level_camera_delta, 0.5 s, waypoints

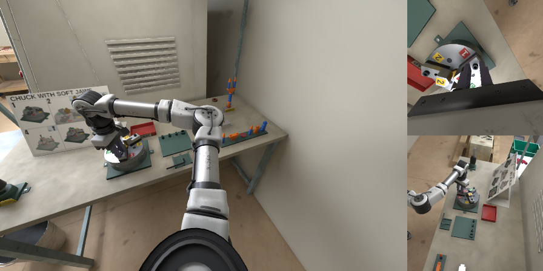R -347 430 372, -1 100 0, -7 0 -100, 20. Base. Camera 548, 0 67 74, 100 0 0

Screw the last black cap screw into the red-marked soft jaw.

R500501500501364500500 B500500500
